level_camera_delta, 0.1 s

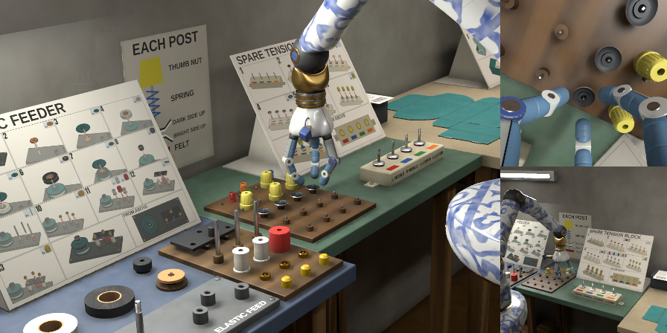R 105 536 1487, 1 100 0, -75 1 66, 36, tips 0 -26 147, 23 13 147, -23 12 147. Base. Camera 582, -1 32 95, 100 4 0

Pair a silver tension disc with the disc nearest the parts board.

R500513500500500500501i501500500m500500500 B500500500
